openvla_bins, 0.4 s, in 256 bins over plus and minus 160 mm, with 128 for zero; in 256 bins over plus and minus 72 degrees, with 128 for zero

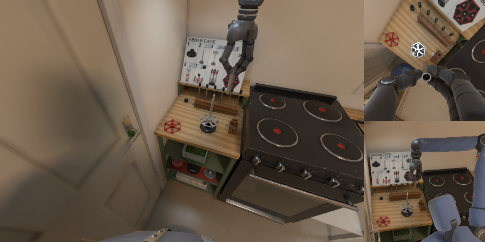R 218 -220 592, 1 71 71, 96 -20 19, 8, tips 0 -15 176, 15 16 177, -15 15 178. Base. Camera 655, 0 -70 -71

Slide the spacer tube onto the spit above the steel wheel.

110 125 131 129 129 128 0 128 129 128 128 128 128 128 127 128 128 128 128
